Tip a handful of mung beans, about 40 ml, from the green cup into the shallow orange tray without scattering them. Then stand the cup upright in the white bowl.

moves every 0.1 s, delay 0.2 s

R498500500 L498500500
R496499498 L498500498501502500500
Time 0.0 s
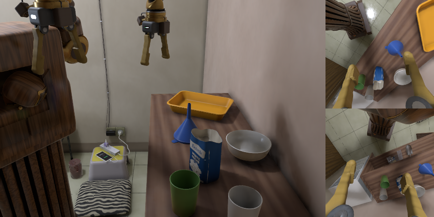C525 R440543400500600500559500581100e384485349 L492558470498600500559501581100e425471449

R492499494 L498503492501505501500
R485499484 L497507482502511503500
R478499473 L496511471504517504500
R470499461 L494515460506523506500e516510485
R463499452 L493520449508529506500e519509490
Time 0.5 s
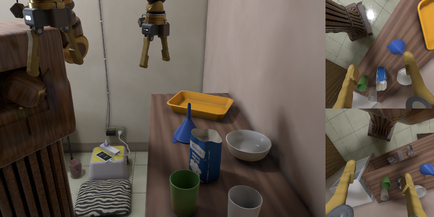C525 R438543397500600500559500581100e382485347 L492560467496600502565501576100e425471448

R458499447 L493522442509532507500e524507494
R456499445 L493524438510535506500e530510492
R458499448 L494525437511535505500e535514488
R463500454 L494525436511536504500e538518484
R470499464 L495525437511536503500e541523480
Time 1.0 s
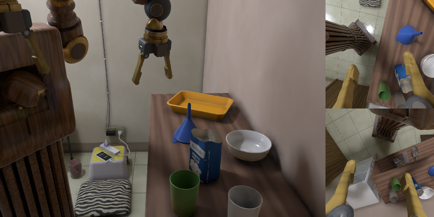C525 R423543377500600500559500581100e366488331 L490568446491598518590500544100e426473446

R478499474 L496525439511536502500e542528476
R486498484 L497526441511536500500e543532472
L498526442512536499500e541537469
L500526444512536498500e540541467
L501526446511536497500e537544467
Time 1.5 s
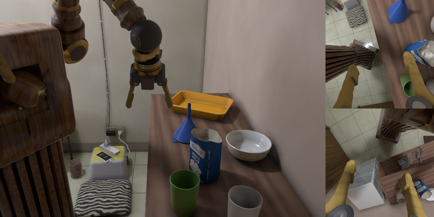C525 R413543363500600500559500581100e350495321 L489580419503592538600500491100e438480439

L502525450511536495500e534546468
L502525452510536494500e531547469
L503524456510536493500e529548471
L505524459510536492500e527548474
L507523464509536491500e526546478
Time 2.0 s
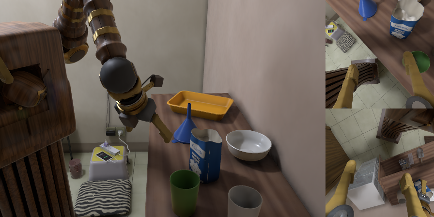C525 R413543363500600500559500581100e350495321 L490590398529584545583500444100e447493429

L508523468508536490500e525544482
L509522473507536489500e524540487
L510521477506535488500e522537490
L510519483504533488500e518531492
L510517488503530489500e519527496
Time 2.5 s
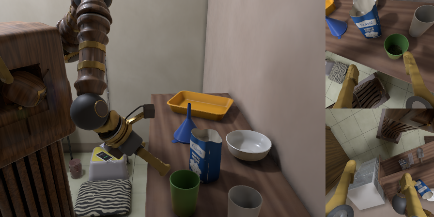C525 R413543363500600500559500581100e350495321 L493598386557575534551500414100e452502424

L508513493502525491500e517522499
L506510497501519494500
L503506499501512496500
hold
R498499502
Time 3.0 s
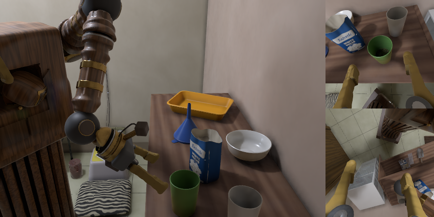C525 R413543363500600500559500581100e350495321 L498605381575565512516500401100e457508423

hold
hold
hold
hold
R498498502 L498499502
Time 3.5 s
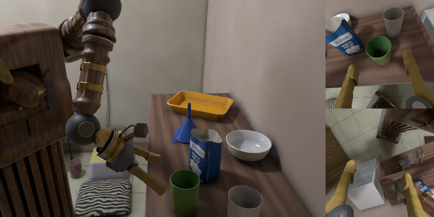C525 R413543363500600500559500581100e350495321 L498605381576564511514500401100e457508423

R497498503 L497498502
hold
hold
hold
hold
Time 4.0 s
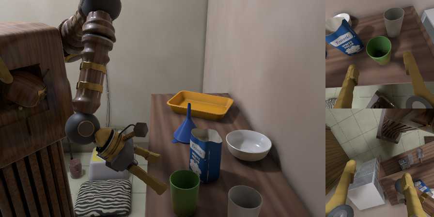C525 R413543364500600500559500581100e349495321 L498605381576564511514500401100e457508423

L502504502
L507508502499501500500
L516517503
L524523503
L528527504
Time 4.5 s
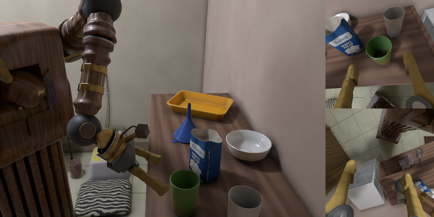C525 R413543364500600500559500581100e349495321 L500607381576564510513500401100e458510423

L529527505e522538499
L526523505
L521519505
R499499502 L515514504
L510509503
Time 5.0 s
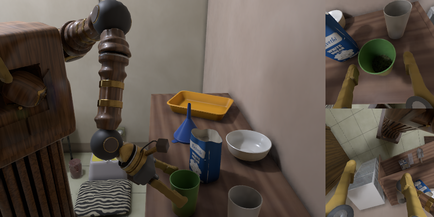C525 R413543364500600500559500581100e349494321 L511617382576565510513499401100e464519423

L505505502
hold
L499500502
L498499502500500500471
hold
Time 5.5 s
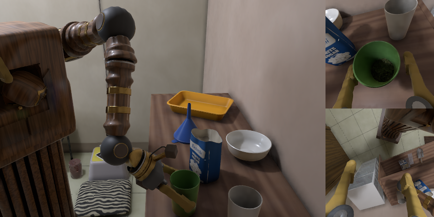C525 R413543364500600500559500581100e350494321 L514620383576564510513499401100e465521423

hold
hold
hold
hold
L498498501500500500495
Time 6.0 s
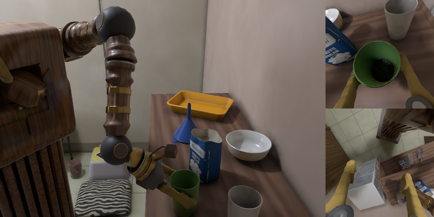C525 R413543364500600500559500581100e350494321 L514620383576564510513499401075e465521423

L498496501
L498493501
L498487501
L497481501
L495476501
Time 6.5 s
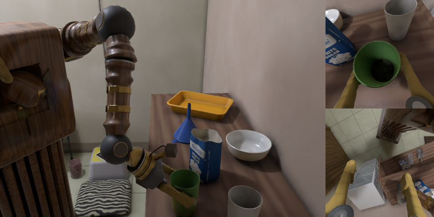C525 R413543364500600500559500581100e350494321 L514619383576565510513500401075e465521423

L493474501e503495505
L493476501
L494482501
L496489501
hold
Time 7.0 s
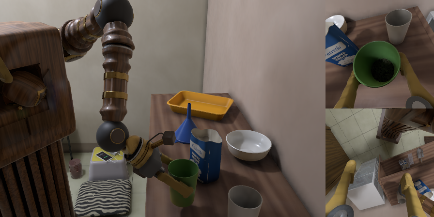C525 R413543364500600500559500581100e350494321 L513610383576565510513499401075e464513426

hold
hold
hold
L498490503500499500500
L498480504499498500500
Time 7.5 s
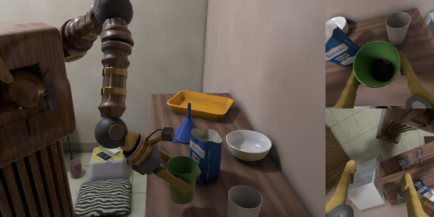C525 R413543364500600500559500581100e350494321 L512609383576565510513500401075e464512426

L499465507497496501500
L500452512494494502500e507479522
L503440521491492503500e509468536
L506432532488491504500e511462550
L510432545485489505500e512461562
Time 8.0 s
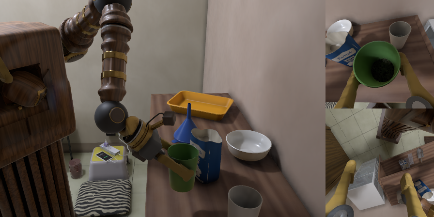C525 R413543363500600500559500581100e350495321 L513596385574566510518495402075e463502433

L512437556483489505500e512464572
L514447566481488504500e513472580
L517457574480488504500e512482585
L518468579480488503500e512492589
L520477583480488503500e510503591
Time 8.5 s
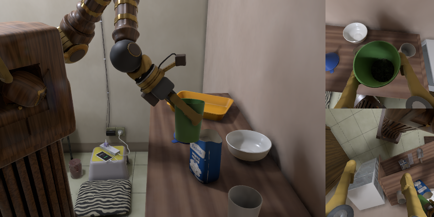C525 R413543364500600500559500581100e350495321 L517574404569572505531476408075e465486458

L520486585481489502500e508513591
L519493585481489502500e505523589
L516499575483491501500e503528576
L514503565486492501500e502530562
L512505555489493500500e510549560
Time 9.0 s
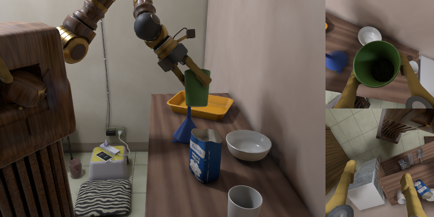C525 R413543364500600500559500581100e349495321 L526566436566575495545454424075e465485500

L510505548491494500500e522590567
L508505545492494500500e527619563
L507505542493495500500e520616547
L508500539492495498500e507592528
L506501535493495498500e499566515
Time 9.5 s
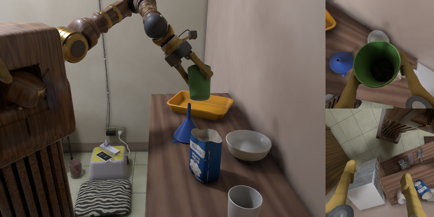C525 R413543364500600500559500581100e349495321 L530569456566574487552444435075e468524538

L505499531493496498500e496549508
L508497533491496497500e490544507
L512503544488495497500e481551507
L513520558486494499500e468551511
L516526570483492498500e457544515
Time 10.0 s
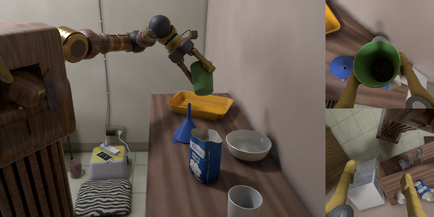C525 R413543364500600500559500581100e350494321 L533570466567572483553437444075e465554542

L518530577482491498500e452537515
L519534580480490497500
L519538579479489496500
L518543575478489495500
L517547571477489495500e471523496
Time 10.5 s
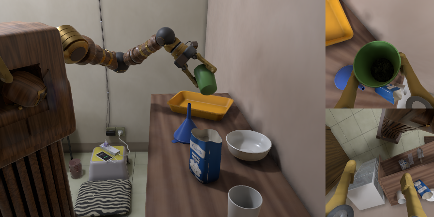C525 R413543364500600500559500581100e350495321 L541581493571565474556424467075e445578548

L515549563477490494500e479515497
L513548556478490494500e487507499
L510544545481491494500e494502500
L507539535483492495500e501502498
L505531524487494496500e506503497
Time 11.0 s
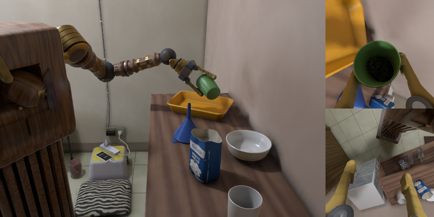C525 R413543364500600500559500581100e350495321 L548601521581548466552414502075e426590547

L503524516490495497500e509504496
L501514509494497498500e512502497
L500507505e513499498
hold
hold
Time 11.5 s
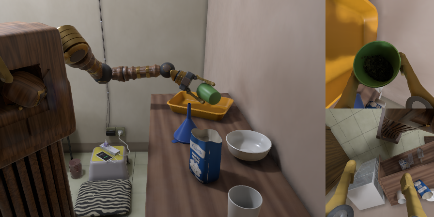C525 R413543364500600500559500581100e350495321 L550610527585540465547413517075e424591546

hold
hold
hold
hold
hold
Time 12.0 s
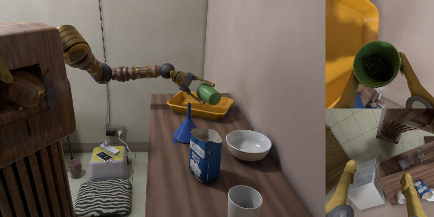C525 R413543364500600500559500581100e350495321 L550611527585540465547413517075e424591546

hold
hold
hold
hold
hold
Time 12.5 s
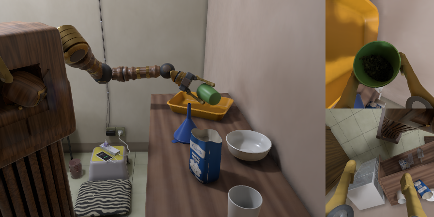C525 R413543364500600500559500581100e350495321 L550611527585540465547413517075e424591546

hold
L498498501497500499500
L497497502495500498500e511497500
L497498503493500497500
L497499504492500497500e510500498
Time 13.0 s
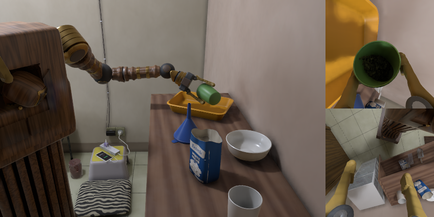C525 R413543364500600500559500581100e350495321 L550610527585538465546413519075e424592546

L497501504490500497500e511504495
L497501504490500496500e511506493
L497501504489500496500e511509491
L497501504489500495500e511510490
L497501504489500496500e512509491
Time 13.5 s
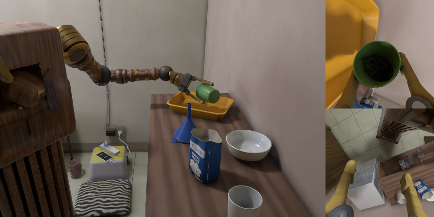C525 R413543364500600500559500581100e350494321 L549610528587531461543414528075e423593545

L498499504490500496500e512508492
L498499504491500497500e512506493
L498498503493500497500e512504495
L498498502495500498500
hold
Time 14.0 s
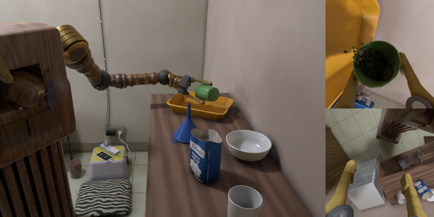C525 R413543364500600500559500581100e350495321 L549611530588520457538417540075e423598541

hold
L499500501
hold
hold
hold
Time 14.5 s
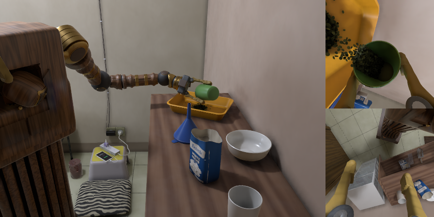C525 R413543364500600500559500581100e350495321 L549610530588518457537417542075e423598541

hold
hold
hold
hold
hold
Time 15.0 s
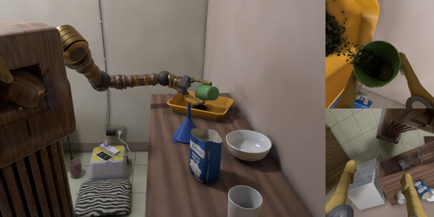C525 R413543364500600500559500581100e350495321 L549610530588518457537417542075e423598541

hold
hold
hold
hold
hold
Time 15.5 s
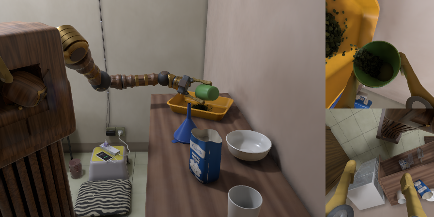C525 R413543364500600500559500581100e350495321 L549610530588518457537417542075e423598541

hold
hold
hold
hold
L498499501501500500500
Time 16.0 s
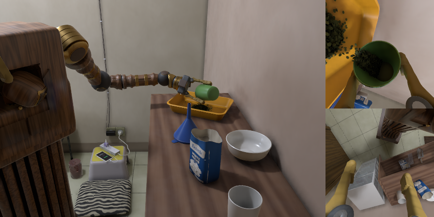C525 R413543364500600500559500581100e350495321 L549610530588518457537417542075e423598541

L498498502508501503500e510476518
L497496502516502506500
L498494499524505509500
L499494493527507510500
L502492486529510509500
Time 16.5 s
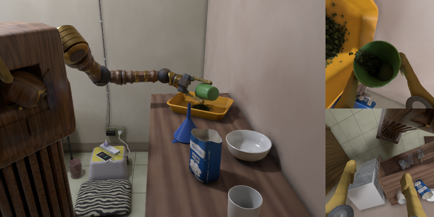C525 R413543364500600500559500581100e350495321 L548609531587528459542414530075e422589548

L503492478529512509500
L505492472529515507500
L506492467528517506500
L508492464527518504500
L509491461527519503500
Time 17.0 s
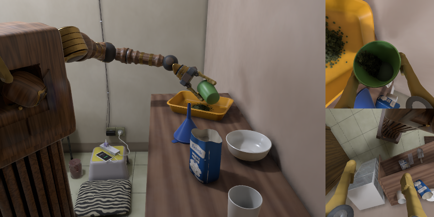C525 R413543364500600500559501581100e350495321 L550607524577552462553416491075e429569557

L510490458527519502500
L511490454527520500500
L512490452526520498500
L513490449525521497500
L513490448525521495500
